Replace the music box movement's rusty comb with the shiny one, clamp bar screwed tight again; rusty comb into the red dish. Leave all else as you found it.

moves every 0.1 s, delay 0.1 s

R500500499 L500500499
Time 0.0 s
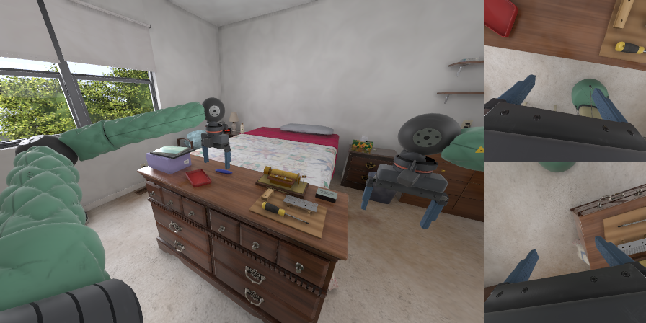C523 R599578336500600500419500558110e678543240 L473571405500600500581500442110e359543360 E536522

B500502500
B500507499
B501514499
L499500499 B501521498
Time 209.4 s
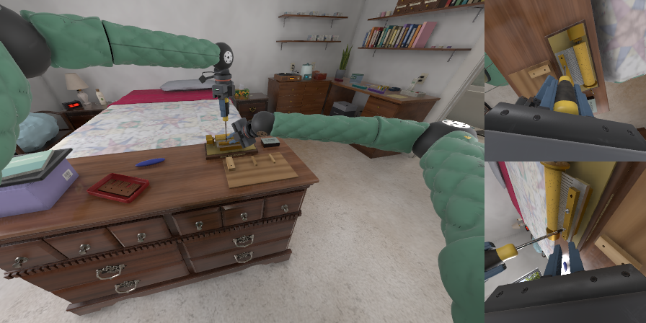C537 R486592415439558554543582462014e639558347 L481567427500600500526500597029e393501337 E494535

L498505498
L500505499500504501500
L500505499500523501500e503508505
L501505498500543501500e499514506
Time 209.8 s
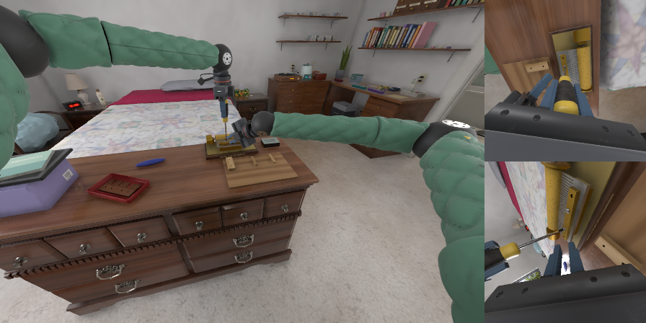C537 R486592416439558554543582462014e639558347 L481568427501600500518499598029e392502338 E494535

L499505498500553500500e494520507
L499505498500554500500e495521508
L498505498500555499500e494520507
L499505499500556500500e497519507
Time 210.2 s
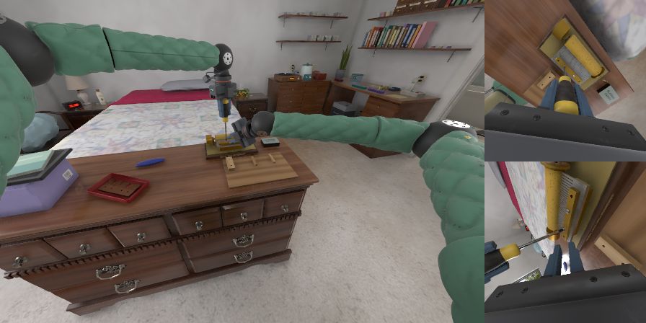C537 R486592416439558554543582462014e639558347 L481568427500600500576500565029e390507339 E494535

L499505499500556500500e497519507
L499505499500556500500e497520507
L499505498501555500500e496518506
L499505498501554500500e497517505
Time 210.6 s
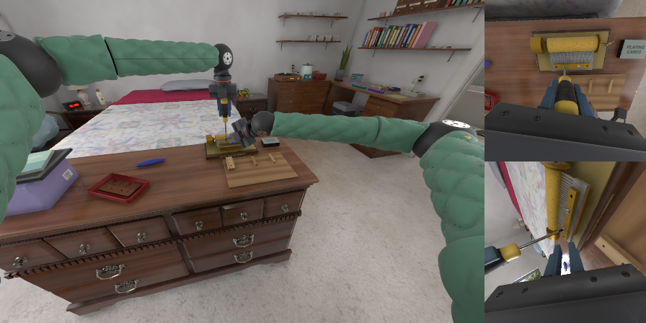C537 R486592416439558554543582462014e639558347 L481568426500600500599500487029e388513341 E494535

L499505499500555500500e498517505
L499505499500555500500e498517505
L498505500500556499500e497517505
L498504500500556499500e497517504
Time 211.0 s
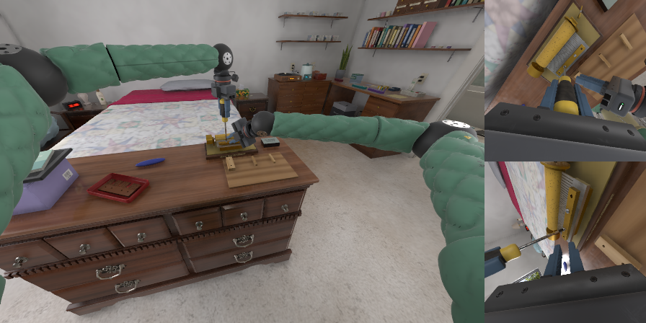C537 R486592416439558554543582462014e639558347 L481568426500600500560500420029e387518342 E494535

L499504498501556500500e498516504
L499504499501555500500e499515504
L499504500500556500500e500513504
L499504500500556500500e500514504
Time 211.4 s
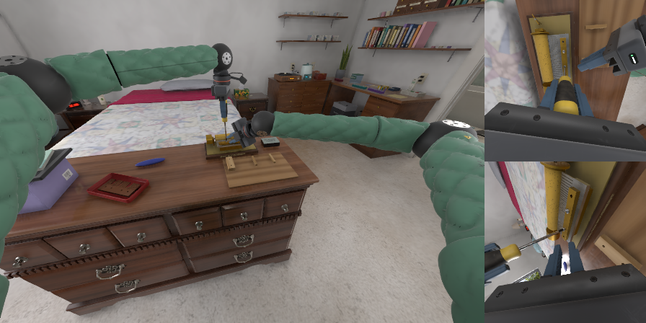C537 R486592415439558554543582462014e639558347 L480568426500600500484500401029e386523343 E494535

L500504499501555500500e500514504
L499504500500556499500e500514504
L499504500500556499500e501514505
L500504500500554500500e501514504
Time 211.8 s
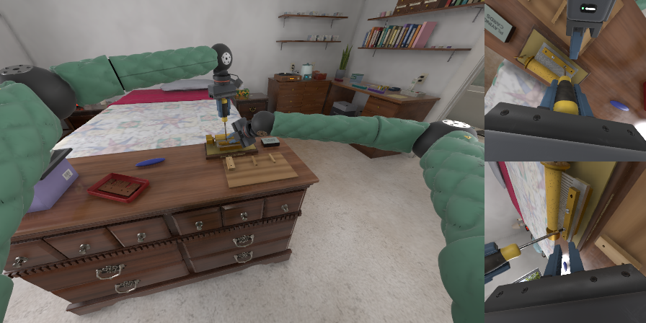C537 R486592415439558554543582462014e639558347 L480568427500600500416500445029e386527344 E494535

L500504500500555500500e502512504
L501504499500552500500e502510503
L500504499500532500500
L500504499500512500500
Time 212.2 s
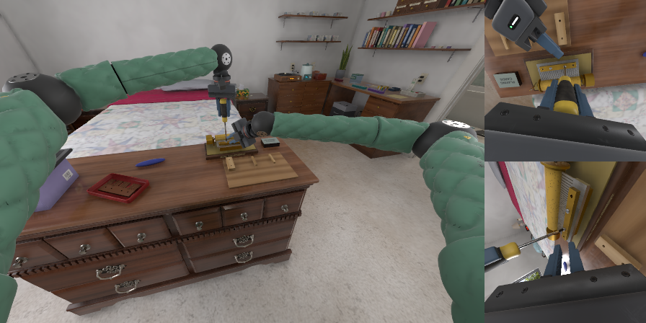C537 R486592415439558554543582462014e639558347 L480568427500600500402500521029e386530345 E494535

hold
hold
L500500498500498500500
L500497498500496500500
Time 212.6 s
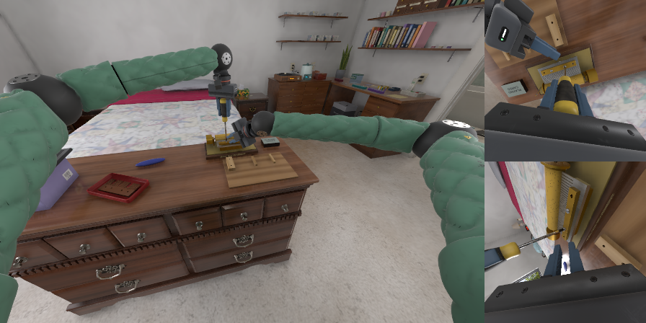C537 R486592415439558554543582462014e639558347 L480568427500600500405500530029e386530345 E494535

L498496499500497499500
L498497499500495499500
L499499498500477500500
L500499498500458500500e502496500
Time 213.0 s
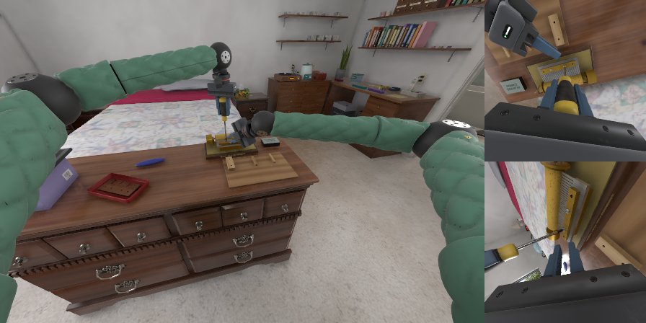C537 R486592415439558554543582462014e639558347 L480567427501600500403501524029e385530345 E494535

L500499498500449500500e502493499
L499499498500447500500e502493499
L499500498500446500500e502493499
L500500498500446500500
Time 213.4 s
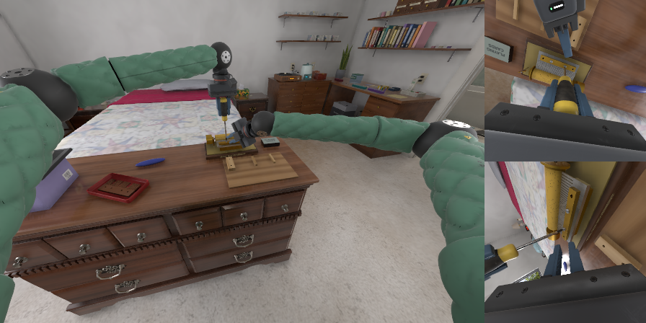C537 R486592415439558554543582462014e639558347 L480567426500600500410500456029e385527344 E494535

L500500498500447500500e503492499
L500500498500446500500
L500499498500447500500e504492499
L501500498500447500500
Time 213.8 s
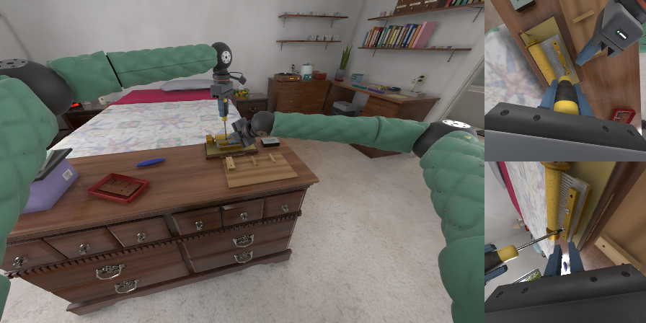C537 R486592415439558554543582462014e639558347 L480567426500600500471500404029e386523343 E494535

L501499499500447500500e504492499
L500500498500447499500e504490499
L500500499500447499500
L501499500500447500500e506491499
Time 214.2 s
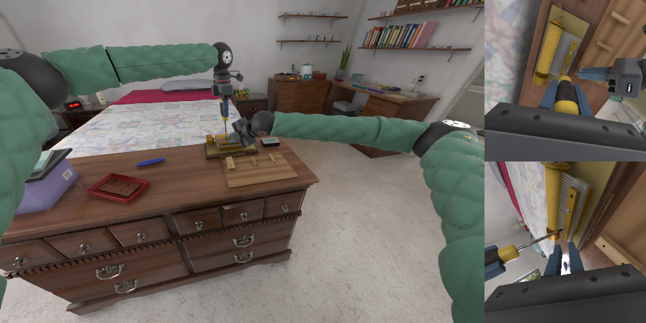C537 R486592415439558554543582462014e639558347 L481567426500600500548500412029e386518342 E494535

L500499500499448500500
L500499499500447500500e505489498
L499500500500446500500
L500499500500447500500e506488497
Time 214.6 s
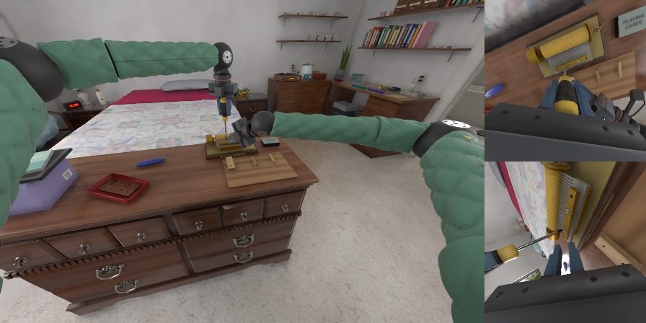C537 R486592415439558554543582462014e639558347 L481567426500600500596500473029e388513341 E494535

L500501500500446500500
L500499499501447500500e506488497
L499500500500447500500e507487497
L498499500500447499500
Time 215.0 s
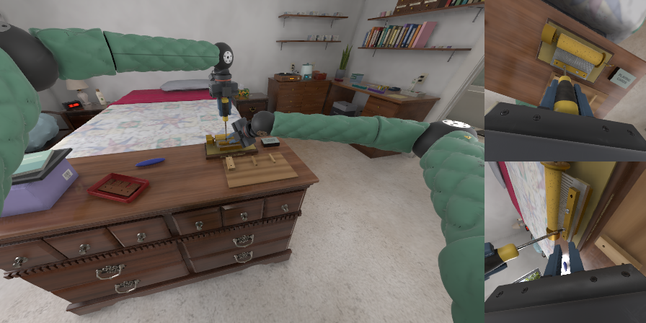C537 R486592415439558554543582462014e639558347 L481567426500600500586500551029e390507339 E494535

L499500500500447500500e508488497
L499500500500451500500
L500503499500468500500
L498507499
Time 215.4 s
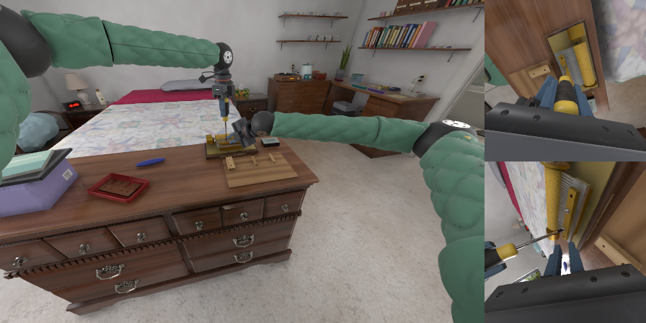C537 R486592415439558554543582462014e639558347 L481567427500600500526500597029e393501337 E494535

L499506499500498500500
L499505499500503500500
L499505499500523500500e500508504
L500505499500544500500e498514506
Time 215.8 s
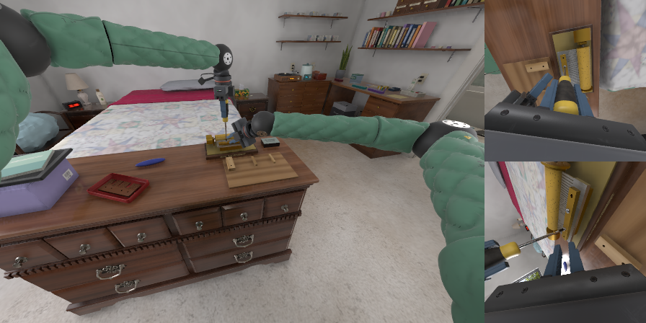C537 R486592416439558554543582462014e639558347 L481568427500600500517500599029e393502338 E494535

L499505497501552500500e494519507
L500505497501554500500e493521507
L499505498500556500500e495520507
L499505498500555500500e496519507
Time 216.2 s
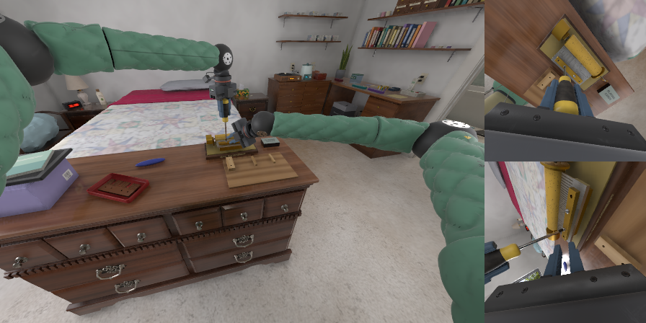C537 R486592416439558554543582462014e639558347 L481568427500600501577499564029e390506339 E494535

L499505498500556500500e496520507
L499505499500556500500e497520507
L499505499500556500500e497519506
L498505499500554499500e496518505
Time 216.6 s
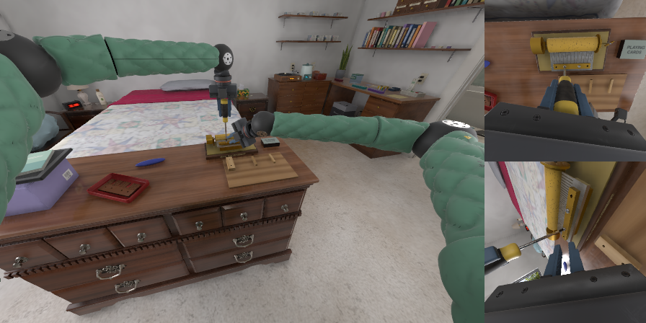C537 R486592416439558554543582462014e639558347 L481568426500600500599500487029e388513341 E494535

L498505499500554499500e497517505
L499505499500556500500e497516504
L499505498501556500500e498518506
L499505498501555500500e498517505
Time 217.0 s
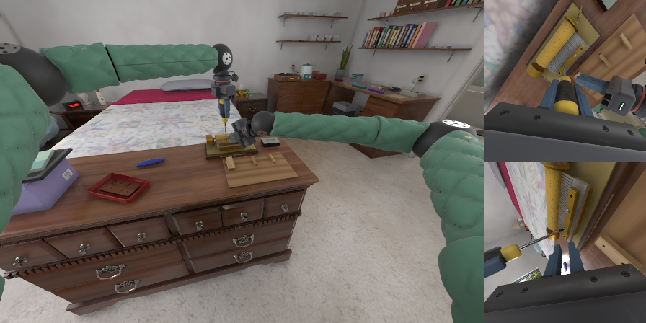C537 R486592416439558554543582462014e639558347 L481568426500600500559500420029e387518342 E494535

L498504500500555499500e499516505
L499504500500556500500e500515505
L499504500500555500500e500514504
L499504499501556500500e499515504
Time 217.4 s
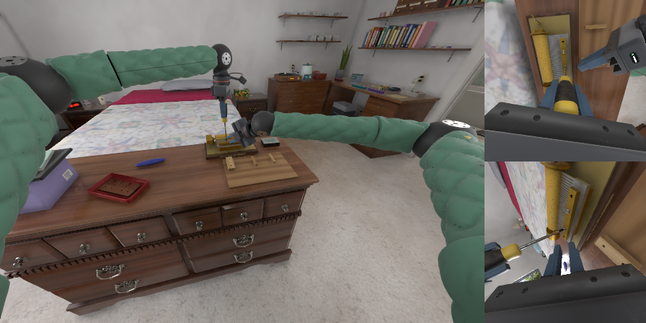C537 R486592415439558554543582462014e639558347 L480568426500600500483500401029e386523343 E494535

L499504500500556499500e500514504
L500504500500556500500e501513504
L500504500500556500500e501514504
L500504500500555500500e502512504
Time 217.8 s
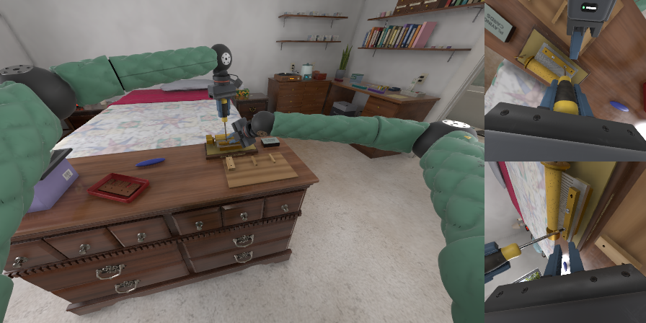C537 R486592415439558554543582462014e639558347 L480568427500600500417500445029e386527344 E494535

L499504500500555499500e500513503
L499504500500551499500e500513503
L500504499500533500500
L500504499500513500500
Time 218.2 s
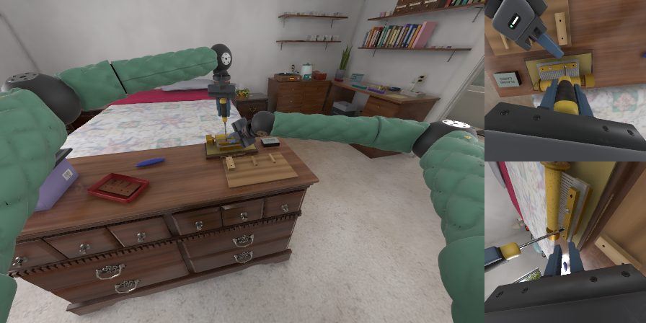C537 R486592415439558554543582462014e639558347 L480568427500600500402500520029e386530345 E494535

hold
hold
L500500499500498500500
L500497499500495500500
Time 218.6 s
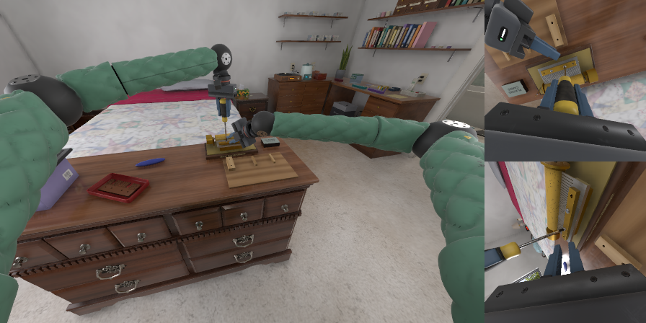C537 R486592415439558554543582462014e639558347 L480568427500600500405500530029e386531345 E494535

L499496498
L499497497501495500500
L499499499500477500500e502497500
L500499499500458500500
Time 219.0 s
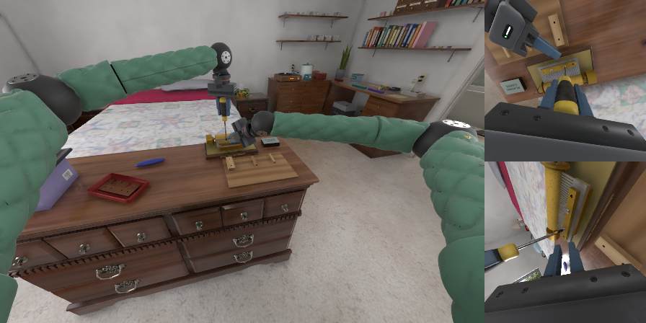C537 R486592415439558554543582462014e639558347 L480567427500600500403500524029e385530345 E494535

L500499498500449500500e502493499
L499500498500447500500
L499499498500447500500e502493499
L500500497500447500500
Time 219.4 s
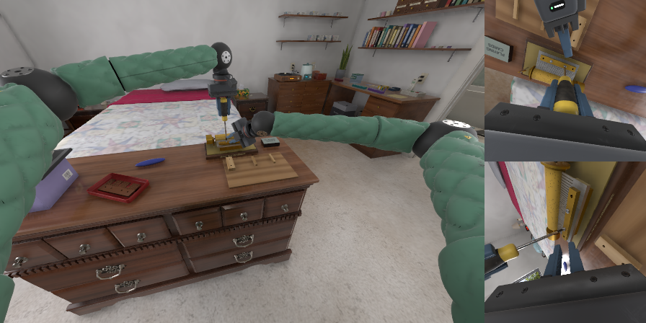C537 R486592415439558554543582462014e639558347 L480567427500600500411500455029e386527344 E494535

L500499498500447500500e503493499
L500500498500447500500
L500500498500447500500e503492499
L500500498500447500500
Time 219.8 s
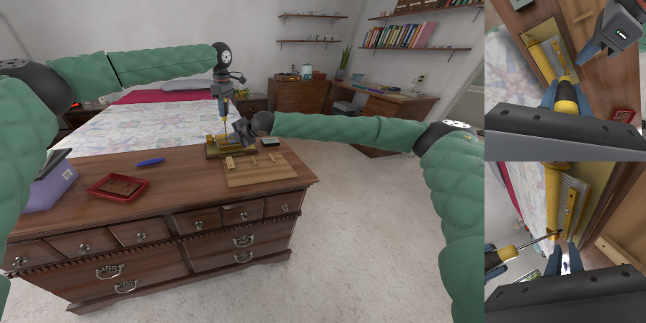C537 R486592415439558554543582462014e639558347 L480567426500600500470500405029e386523343 E494535

L501499499500447500500e504490498
L501500499500446500500
L501499499500446500500e505490498
L499499499500447499500
